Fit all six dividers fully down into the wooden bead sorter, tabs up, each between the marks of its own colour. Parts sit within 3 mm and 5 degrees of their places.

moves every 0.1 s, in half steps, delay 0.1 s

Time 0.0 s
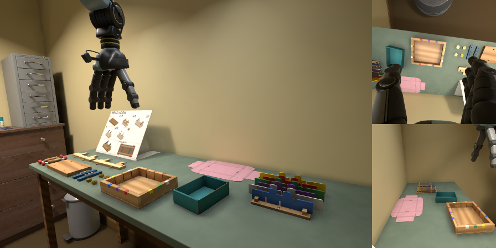C507 R437502418500600501417499555152t500408676i530590678m500590678r470590678e409368327

hold
Ri500503499r500503499
Ri500513494r500513494
Ri500520490r500520490
Ri500528483r500528483
Ri500521485r500521485
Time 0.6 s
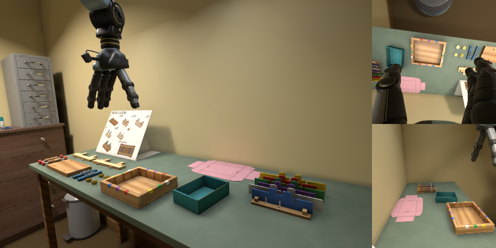C507 R437502418500600501417499555152t500408676i530606671m500590678r470606671e409368327

Ri500511491r500511491
Ri500505496r500505496
hold
Ri500507494r500507494
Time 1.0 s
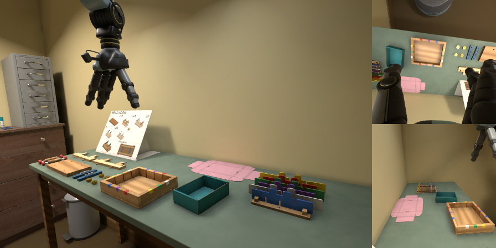C507 R437502418500600501417499555152t500407676i530619662m500590678r470619662e409368327

R506500496t500504500m500497500
R514502490t500507500m500493500
R530506480503500499500t500510500m500490500
R546510469t500510499m500490499
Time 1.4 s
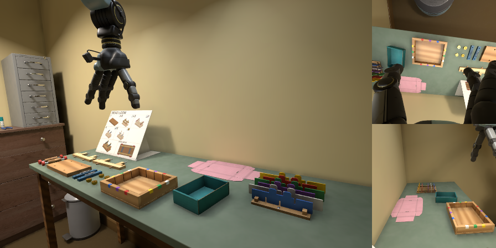C507 R440502417500600501417499555148t500413676i530624657m500585679r470624657e409368326

R566514454504502499500t500510499m500490499
R582520443507502498500t500508500m500490500
R593524436506502496500t500506500m500490500
R595524435506502496500t500506500m500489500
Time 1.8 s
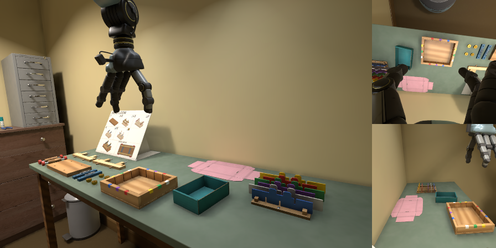C507 R455506406501600505417498556124t500424676i530625657m500572678r470625657e413368321

R595526435507502498500t500507500m500489500
R596528433508502496500t500508500m500489500
R596530433506502496500t500508499m500495500
R593530436506502496500t500508499m500496500
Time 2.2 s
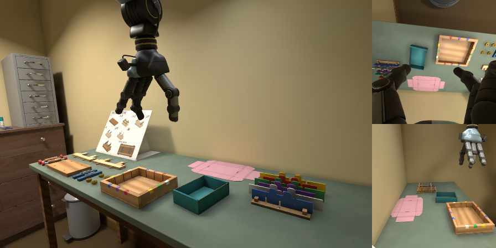C507 R476512392503599510418497557104t500431676i530625657m500558678r470625657e421370314

R595532437506502496500t500508500
R595536435508502496500t500499500m500495500
R593538436508502496500t500506501i500497502m500483499r500497502
R591540435508502494500t500501500i500500499m500499500r500500499
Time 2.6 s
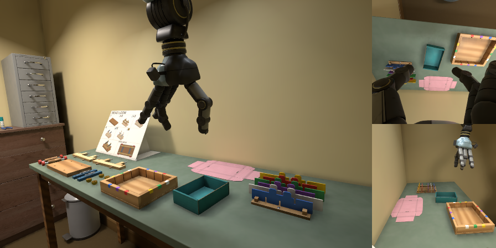C507 R497519379506599515419496558094t500437676i530624657m500554678r470624657e431375306

R590544437506502494500t500504500i500501499m500504500r500501499
R590548437506502494500t500503500
R590550439508502494500
R585554440508502494500t500502500
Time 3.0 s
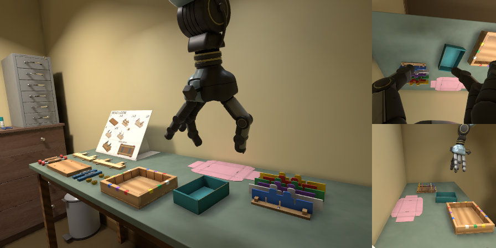C507 R517529365509598519419496559090t500441676i530625657m500554678r470625657e444383297

R582556443508502494500
R576558449508502496500
R563552457506500496500
R547544467506500496500
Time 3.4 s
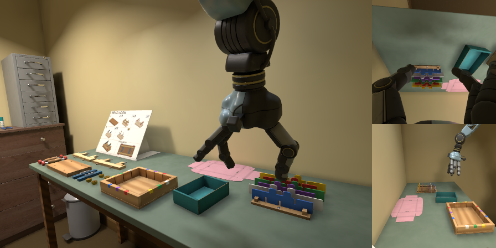C507 R535542353512596525420494560090t500442676i530625657m500555678r470625657e457395287

R530532480
R520522485503502497500
R508512494
R503504499
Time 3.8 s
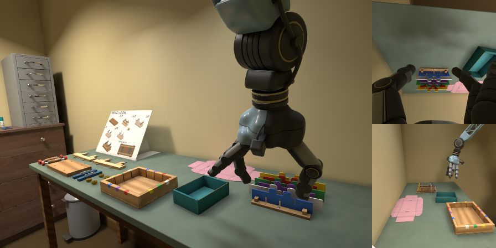C507 R542548349514595528420494560090t500442676i530625657m500555678r470625657e463403281

R500500500
hold
hold
B504500500
B515500500
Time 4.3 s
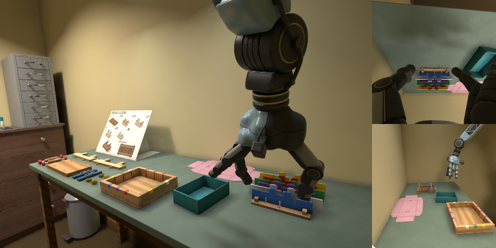C507 R542548349514595528420495560090t500442676i530625657m500555678r470625657e463403281

B530500500
B543500500
B552500500
B557500500
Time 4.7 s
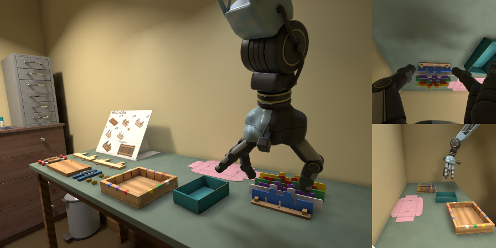C507 R550548361514595528420495560090t500442676i530625657m500555678r470625657e473403296

B558500500
B554500500
B546500500
B534500500
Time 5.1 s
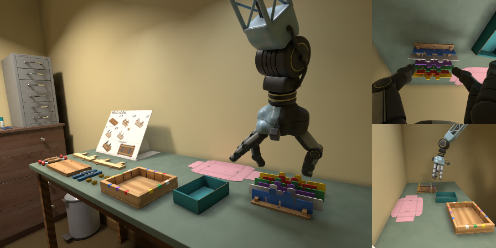C507 R563548381514595527420495560090t500442676i530625657m500555678r470625657e486403315

B519500500
hold
hold
hold
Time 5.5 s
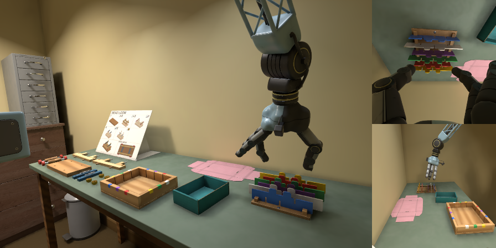C507 R567548387514595527420495560090t500442676i530625657m500555678r470625657e489403319

hold
hold
hold
hold
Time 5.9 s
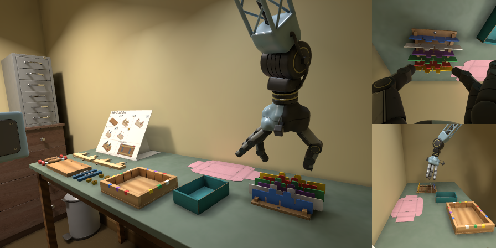C507 R567548387514595527420495560090t500442676i530625657m500555678r470625657e489403319

hold
R499500502500504500500t500502500m500497500
R499500502499510502500t500506500m500493500
R500498506497518503500t500509500m500490500
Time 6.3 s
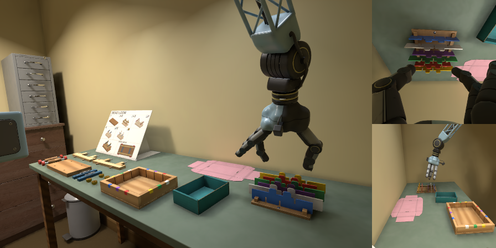C507 R567548387515595527422494562088t500443676i530625657m500554678r470625657e488403320

R501498509497524503500t500511500m500489500
R501498511496534505500t500511500m500488500
R501498511494542506500t500511499m500488500
R501498515494544506500t500512500m500488500
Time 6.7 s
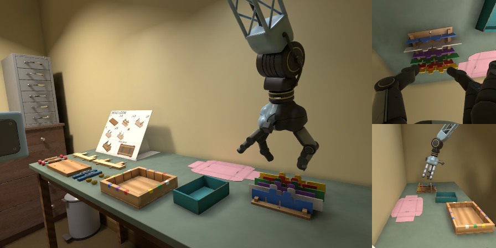C507 R567548388516596522437493577063t500454676i530625657m500540678r470625657e487401328

R501498517496544507500t500512500m500489500
R502498513497546509500t500512500m500489500
R502498513497546509500t500512500m500488500
R501500515497546508500t500512500m500490500
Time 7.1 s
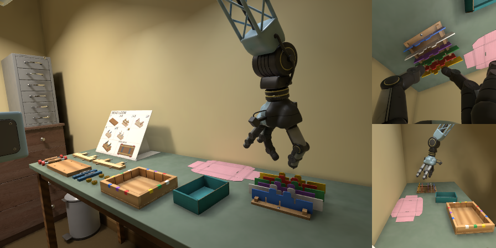C507 R568548391515598514468492594036t500467676i530625657m500527678r470625657e484399342

R502500513499546508500t500510500m500495500
R502500513499544508500t500505500m500497500
R502500513501544509500t500502499m500497499
R500502513501546509500t500505498i500496503m500490497r500496503
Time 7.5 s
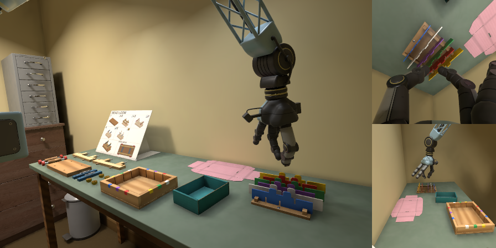C507 R568548394513599509502491600019t500477676i530625657m500519678r470625657e482400353

R503504511502546507500t500501500i500499500m500499500r500499500
R502508513504544508500t500504499i500498502m500495499r500498502
R502512513504544508500t500500501i500503498m500505502r500503498
R503518511504544508500m500504501
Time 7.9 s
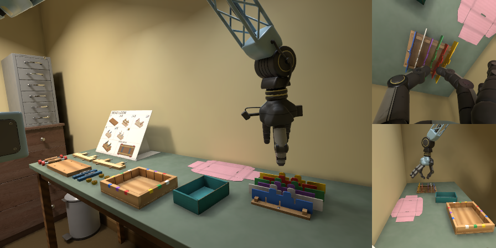C507 R568549397509599507537490592011t500480675i530623658m500514677r470623658e482403360

R501526511504540506500t500499501
R499534508505528504500
R499534502504516501500
R500528500502508501500
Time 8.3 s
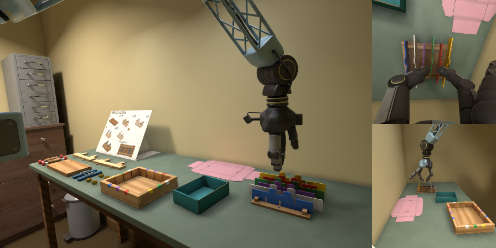C507 R568556399506599508560489579016t500479676i530625657m500519678r470625657e484408364

R499518502
hold
hold
hold
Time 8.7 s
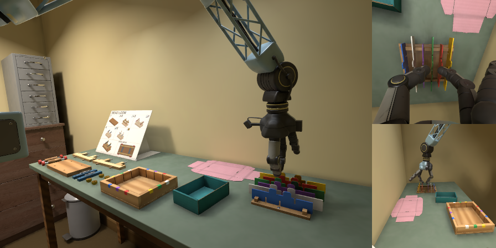C507 R568559399507599509562489578016t500479676i530625657m500519678r470625657e485410365

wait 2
R500510500t500504500m500497500
R497520501t500502499m500497499
R497522501t500508497i500497502m500487495r500497502
R499520502t500502500i500499500m500498500r500499500
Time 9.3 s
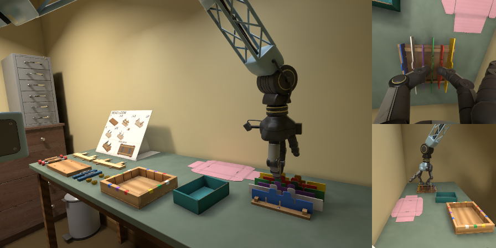C507 R568562399506599509561489578011t500482675i530625657m500516677r470625657e486411365

R501516503t500502500m500498500
R501516503t500508497i500496503m500489496r500496503
R502512501t500499501i500502499m500502501r500502499
R502508501t500504499i500499501m500494498r500499501
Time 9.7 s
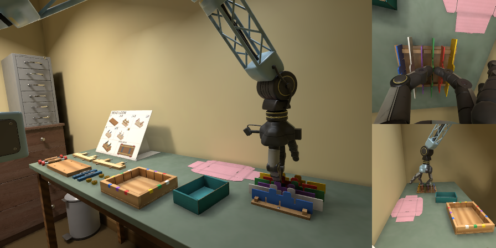C507 R568565400506599509561489578000t500487674i530622659m500508675r470622659e487414366

R500506500t500501500i500494505m500500501r500494505
Rm500497499
Ri500492506r500492506
Ri500492506m500498500r500492506
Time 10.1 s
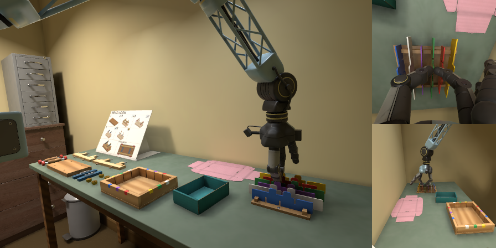C507 R568566400507599509561489578000t500487674i530617663m500509676r470617663e488415366

Rt500501500i500495503m500499500r500495503
R498504499t500501500i500501499r500501499
R498506499t500499500i500505496m500500499r500505496
Rm500501500
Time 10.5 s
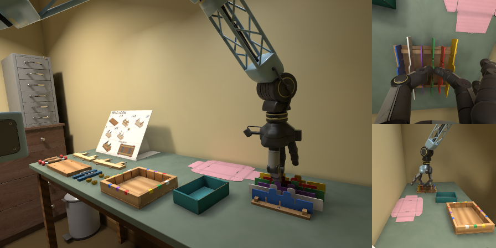C507 R568566400507599509561489578000t500487674i530613666m500510676r470613666e488415366

Rt500498500
Rm500501500
hold
Ri500501500r500501500
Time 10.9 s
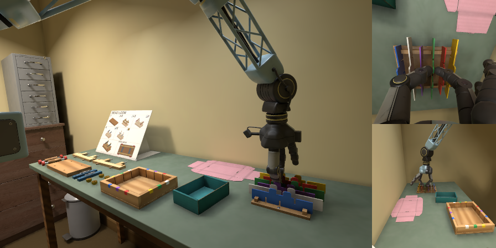C507 R568567400507599509561489578003t500485675i530616663m500511676r470616663e488415366

Ri500502499m500501500r500502499
Rt500499501i500508494m500503502r500508494
Rt500502501m500500502
hold
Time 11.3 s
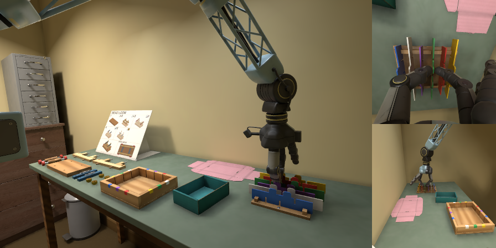C507 R568567400507599509561489578005t500484675i530622660m500513677r470622660e488415366

Rt500503501m500497501
Rt500504500m500496500
Rt500504500m500495500
Rt500502499m500495498
Rt500507497i500497503m500488494r500497503
